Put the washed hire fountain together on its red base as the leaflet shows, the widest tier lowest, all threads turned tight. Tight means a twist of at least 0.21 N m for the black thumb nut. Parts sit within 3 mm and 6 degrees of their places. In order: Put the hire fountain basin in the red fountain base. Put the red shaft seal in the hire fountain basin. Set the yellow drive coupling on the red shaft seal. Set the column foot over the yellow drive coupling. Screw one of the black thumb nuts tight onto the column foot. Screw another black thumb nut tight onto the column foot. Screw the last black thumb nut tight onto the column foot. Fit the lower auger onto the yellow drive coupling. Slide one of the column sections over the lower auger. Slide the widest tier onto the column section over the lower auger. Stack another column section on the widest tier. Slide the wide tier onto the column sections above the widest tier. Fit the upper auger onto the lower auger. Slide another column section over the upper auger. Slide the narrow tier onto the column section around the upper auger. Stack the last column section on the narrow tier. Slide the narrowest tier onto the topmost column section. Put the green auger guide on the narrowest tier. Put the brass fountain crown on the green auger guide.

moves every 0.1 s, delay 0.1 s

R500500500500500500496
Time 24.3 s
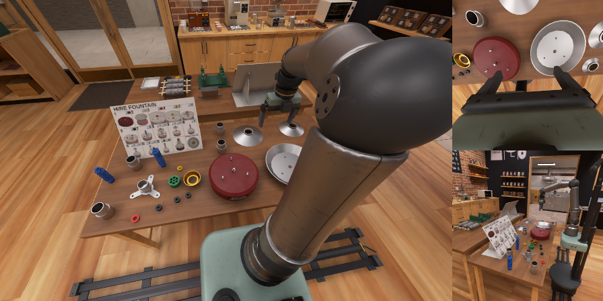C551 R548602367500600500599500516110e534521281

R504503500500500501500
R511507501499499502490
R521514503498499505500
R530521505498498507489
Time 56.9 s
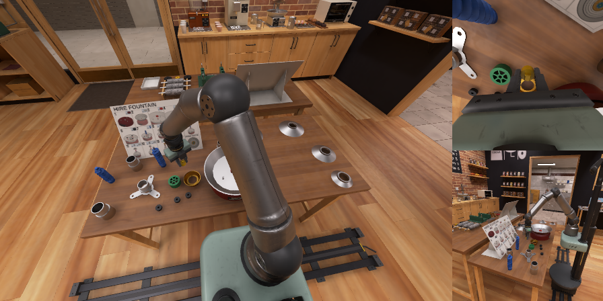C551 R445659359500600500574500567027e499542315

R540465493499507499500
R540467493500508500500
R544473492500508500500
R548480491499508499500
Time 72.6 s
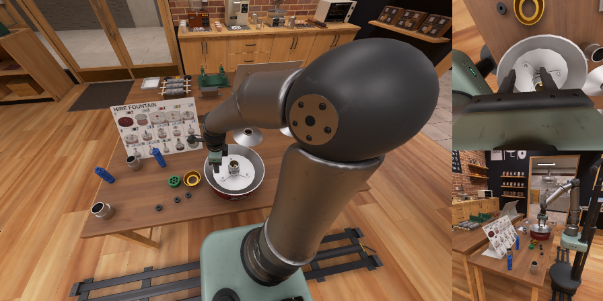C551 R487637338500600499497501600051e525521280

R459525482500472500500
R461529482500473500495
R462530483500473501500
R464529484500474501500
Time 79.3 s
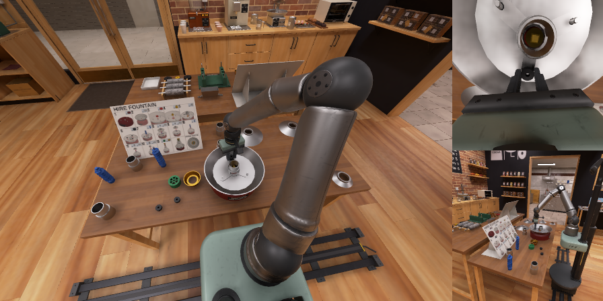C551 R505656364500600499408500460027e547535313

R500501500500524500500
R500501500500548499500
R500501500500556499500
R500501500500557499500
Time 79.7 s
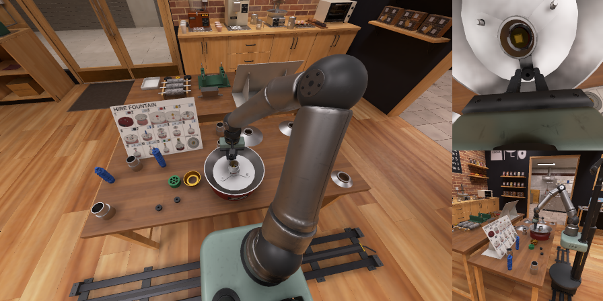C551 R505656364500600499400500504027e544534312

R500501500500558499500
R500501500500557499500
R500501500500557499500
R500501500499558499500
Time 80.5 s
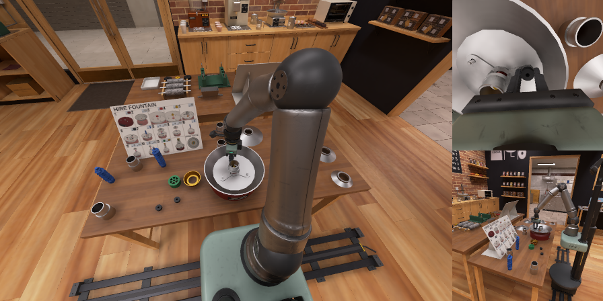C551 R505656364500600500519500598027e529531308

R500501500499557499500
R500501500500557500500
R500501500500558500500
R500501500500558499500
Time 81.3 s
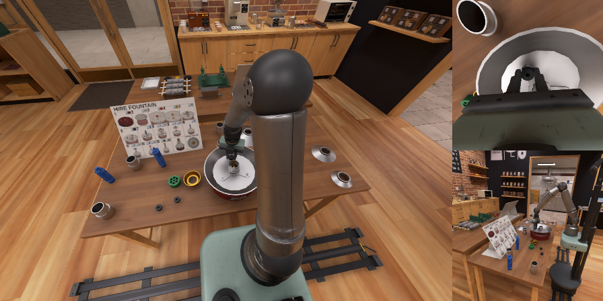C551 R505656364500600499594500466027e518530305

R500500500500557499500
R500500500499556499500
R500500500499556499500
R500500500499557499500
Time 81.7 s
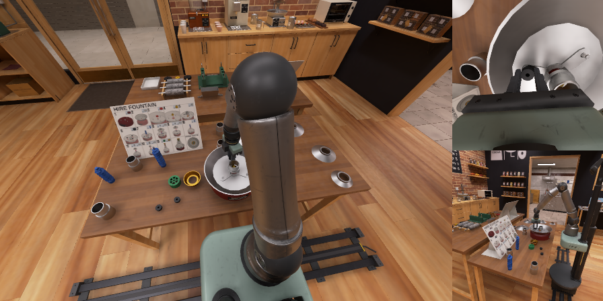C551 R505656364500600499535499406027e512531304

R500500500499557499500
R500500500499557499500
R500500500500557499500
R500500500500553499500
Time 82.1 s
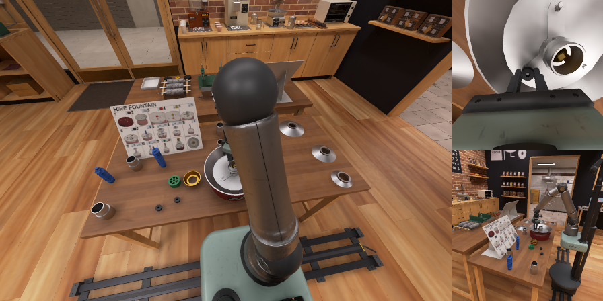C551 R505656364500600499452499412027e505532302

R500500500500532499500
R500500500500511499500
R500500500500502500500
hold
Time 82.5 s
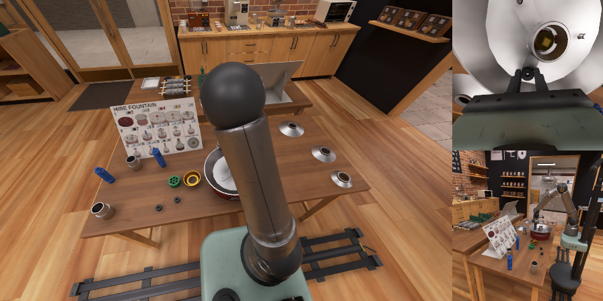C551 R505656364500600499421499438027e501533301

hold
R500500500500500500510
hold
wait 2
R500500500500496500500
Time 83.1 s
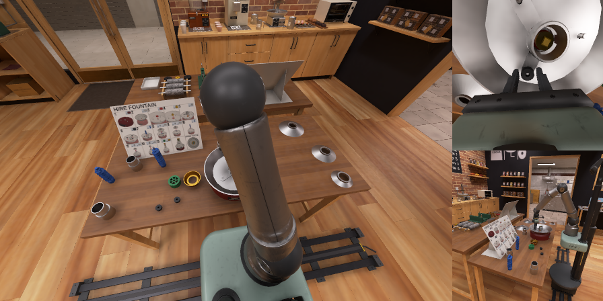C551 R505656364500600499421499438037e501533301

R500500500500477500500
R500500500500457501500
R500500500500447501500
R500500500500445501500
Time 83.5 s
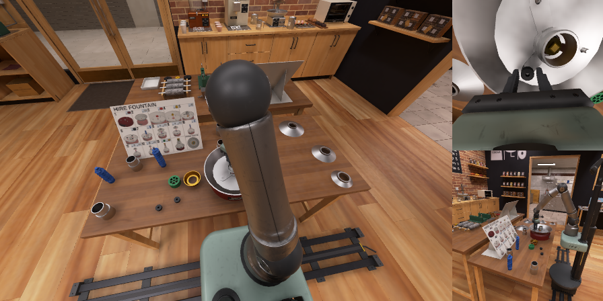C551 R505656364500600499446499416037e504532302

R500500500500445501500
R500500500500446501500
R500500500500446500500
R500500500500446500500
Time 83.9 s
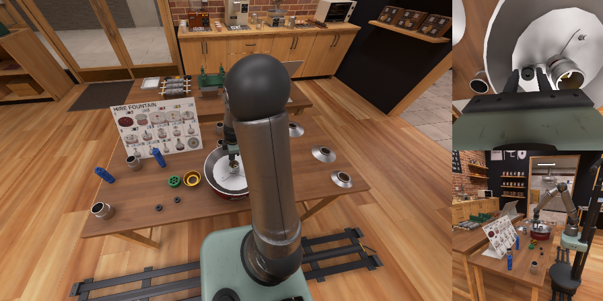C551 R505656364500600499526499403037e510531304

R500500500500445501500
R500500500500445501500
R500500500500446501500
R500500500500446501500
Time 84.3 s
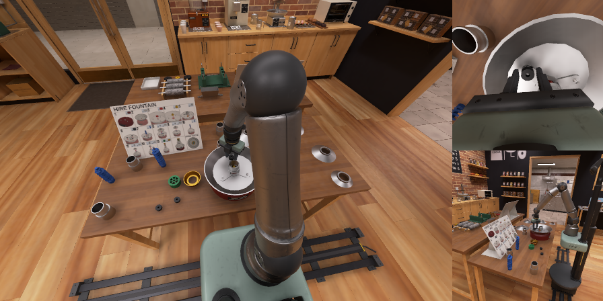C551 R505656364500600499589500454037e516530305

R500500500500446500500
R500500500500445500500
R500500500500445501500
R500500500500446501500
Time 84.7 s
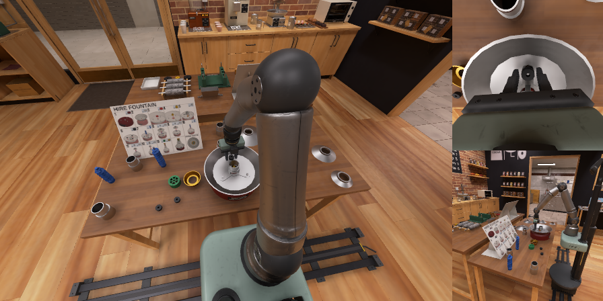C551 R505656364500600499594500534037e522530306

R500500500500446500500
R500500500500445500500
R500500500500445501500
R500500500500446501500
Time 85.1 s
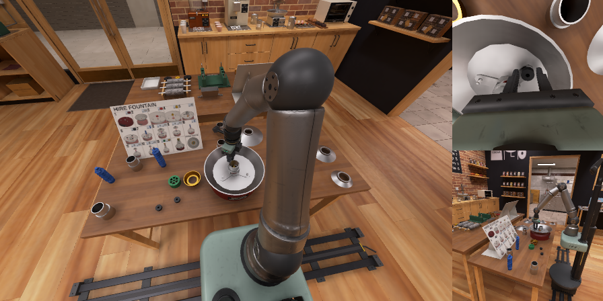C551 R505656364500600499538501593037e527531308

R500500500500446500500
R500500500500445500500
R500500500500446501500
R501500500500450501500
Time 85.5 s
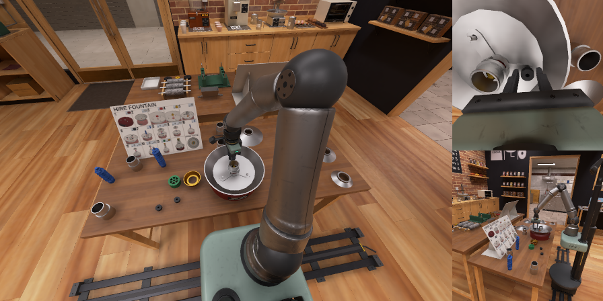C551 R505656364500600499457501590037e533532309

R500500500500468500500
hold
hold
hold
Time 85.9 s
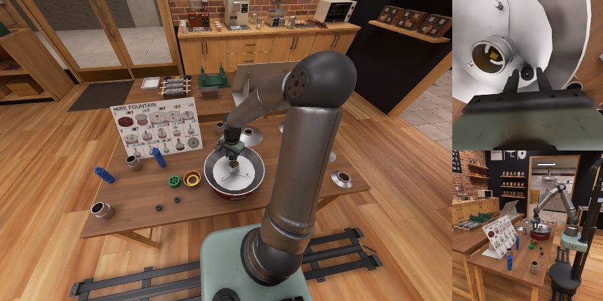C551 R505656364500600499420501560037e537532311

R500500500500500500464
hold
R500500500
hold
R500500500500513500500
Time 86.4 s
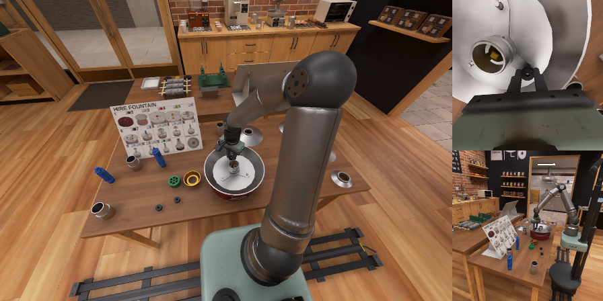C551 R505656364500600499420501560025e537532311

R500500500500535500500
R500500500500549500500
R500500500500554499500
R500500500500555499500
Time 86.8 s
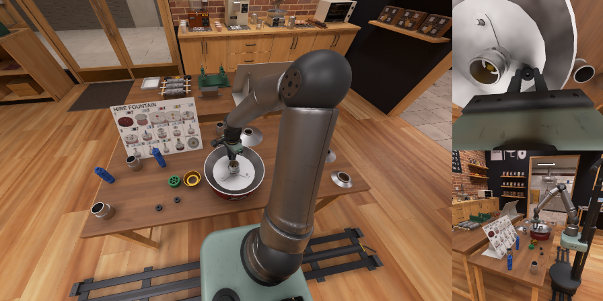C551 R505656364500600499453501588025e534532309

R500500500500555499500
R500500500500554499500
R500500500500554499500
R500500500500555499500
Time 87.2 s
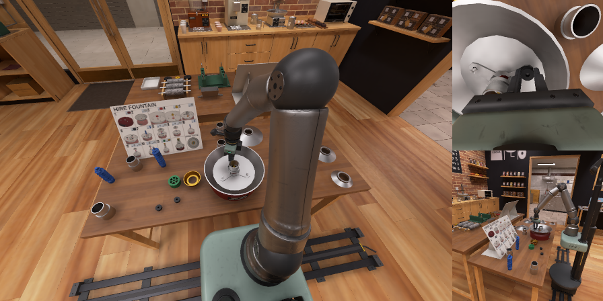C551 R505656364500600499534501594025e528531308

R500500500499555499500
R500500500499554499500
R500500500500554499500
R500500500500555499500
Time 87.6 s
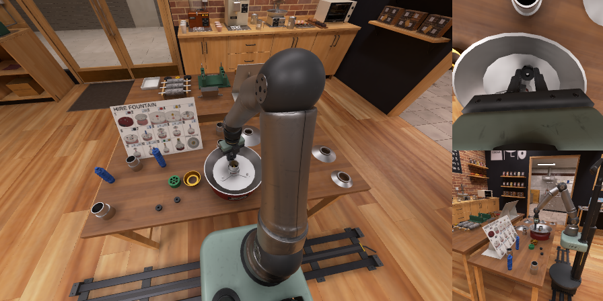C551 R505656364500600499592500539025e522530306

R500500500500555499500
R500500500500554499500
R500500500500554499500
R500500500500555499500
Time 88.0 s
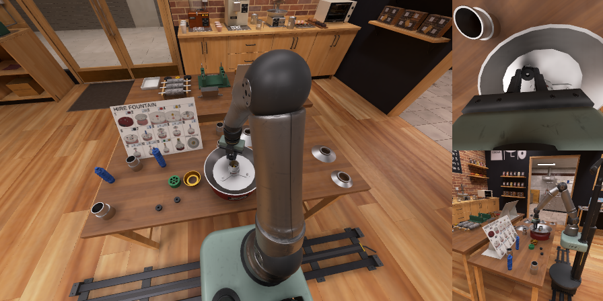C551 R505656364500600499591500458025e517530305

R500500500500555499500
R500500500499554499500
R500500500499554499500
R500500500499554499500
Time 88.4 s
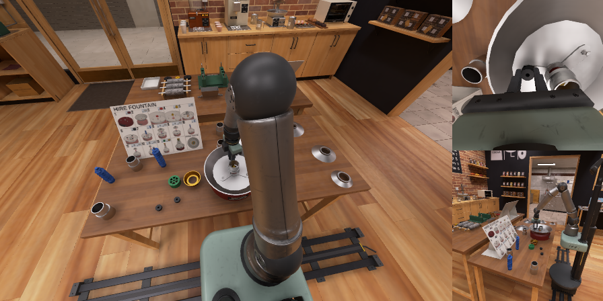C551 R505656364499600500530500405025e511531303

R500500500499555499500
R500500500499555499500
R500499500499555499500
R500499500499542499500
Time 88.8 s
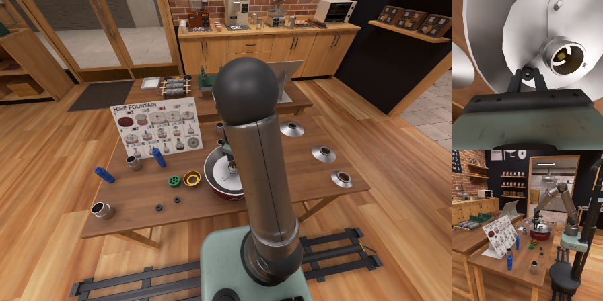C551 R505656364500600500450500413025e505532302

R500499500499520499500
hold
hold
R500499500500500500511
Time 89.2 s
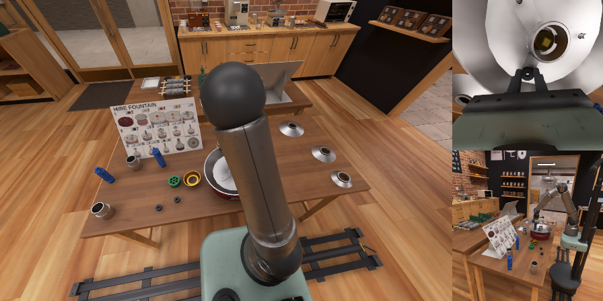C551 R505656364500600499421500439025e501533301

hold
hold
hold
R500501499499496500500
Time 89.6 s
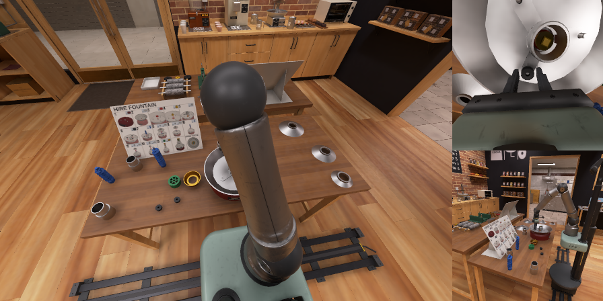C551 R505656364500600500421500439036e501533301

R500501500499476500500
R500500500500455500500
R500499500500445501500
R500500500500444501500
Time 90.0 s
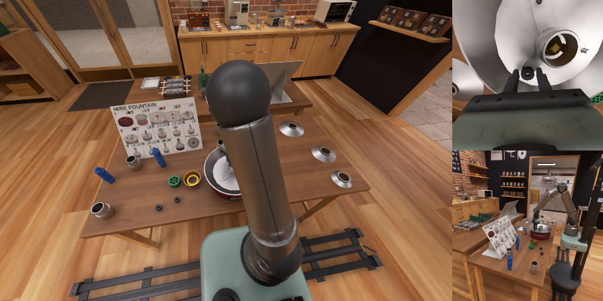C551 R505656364500600499447499415036e504532302

R500500500500444501500
R500500499500443501500
R500500500500443501500
R500500500500444500500
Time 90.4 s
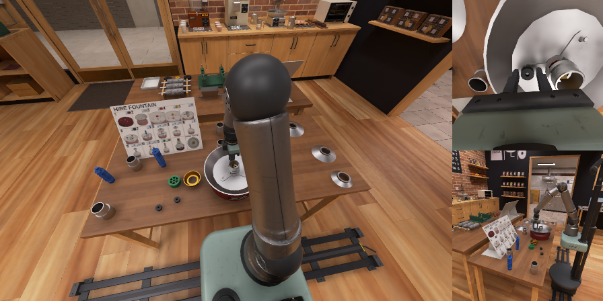C551 R505656364500600499530499405036e511531304

R500500500500444500500
R500500500500444501500
R500500501500444501500
R500500500500443500500
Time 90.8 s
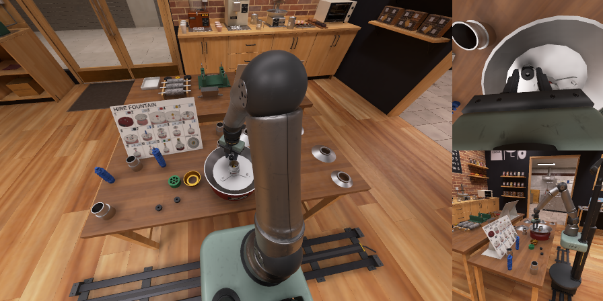C551 R505656364500600499592500460036e517530305

R500500500500443500500
R500500500500444501500
R500500500500444501500
R500500500500444500500
